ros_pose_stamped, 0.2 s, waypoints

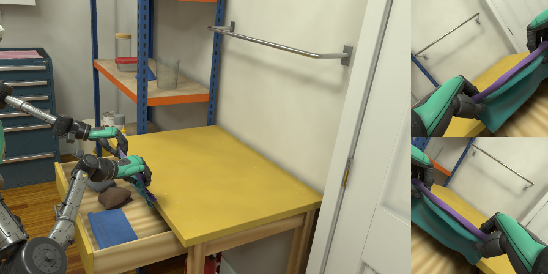R 489 -52 938, 51 18 -84, 83 18 53, 2, tips 18 34 125, 23 52 126, 5 50 127, -13 48 122, -27 49 110. L 490 148 940, 52 -18 -84, -82 17 -54, 1, tips 15 -37 126, 20 -54 126, 3 -53 126, -13 -48 122, -28 -49 109. Base. Camera 140 -1018 1515, 47 80 -38, 87 -48 7
right_pose: {position: {x: 0.4890, y: -0.0523, z: 0.9384}, orientation: {x: 0.595, y: 0.753, z: 0.238, w: 0.147}}
right_gripper: {position: 0.0015}
right_thumb: {thumb_x: 0.0184, thumb_y: 0.0345, thumb_z: 0.1251}
right_index: {index_x: 0.0228, index_y: 0.0523, index_z: 0.1261}
right_middle: {middle_x: 0.0046, middle_y: 0.0497, middle_z: 0.1267}
right_ring: {ring_x: -0.0129, ring_y: 0.0478, ring_z: 0.1217}
right_little: {little_x: -0.0275, little_y: 0.0490, little_z: 0.1096}
left_pose: {position: {x: 0.4897, y: 0.1483, z: 0.9396}, orientation: {x: -0.597, y: 0.750, z: -0.240, w: 0.152}}
left_gripper: {position: 0.0013}
left_thumb: {thumb_x: 0.0150, thumb_y: -0.0371, thumb_z: 0.1257}
left_index: {index_x: 0.0203, index_y: -0.0542, index_z: 0.1264}
left_middle: {middle_x: 0.0034, middle_y: -0.0526, middle_z: 0.1265}
left_ring: {ring_x: -0.0130, ring_y: -0.0480, ring_z: 0.1219}
left_little: {little_x: -0.0280, little_y: -0.0490, little_z: 0.1094}
base: {forward: 0.0000, left: 0.0000, turn_left: 0.000}

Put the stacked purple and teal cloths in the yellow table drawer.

right_pose: {position: {x: 0.4833, y: -0.0708, z: 0.9363}, orientation: {x: 0.597, y: 0.755, z: 0.233, w: 0.141}}
right_gripper: {position: 0.0000}
right_thumb: {thumb_x: 0.0178, thumb_y: 0.0609, thumb_z: 0.1147}
right_index: {index_x: 0.0199, index_y: 0.0375, index_z: 0.1196}
right_middle: {middle_x: 0.0045, middle_y: 0.0406, middle_z: 0.1219}
right_ring: {ring_x: -0.0128, ring_y: 0.0473, ring_z: 0.1214}
right_little: {little_x: -0.0276, little_y: 0.0490, little_z: 0.1096}
left_pose: {position: {x: 0.4844, y: 0.1299, z: 0.9374}, orientation: {x: -0.598, y: 0.752, z: -0.234, w: 0.147}}
left_gripper: {position: 0.0000}
left_thumb: {thumb_x: 0.0173, thumb_y: -0.0661, thumb_z: 0.1139}
left_index: {index_x: 0.0195, index_y: -0.0383, index_z: 0.1201}
left_middle: {middle_x: 0.0049, middle_y: -0.0432, middle_z: 0.1218}
left_ring: {ring_x: -0.0125, ring_y: -0.0472, ring_z: 0.1220}
left_little: {little_x: -0.0280, little_y: -0.0489, little_z: 0.1094}
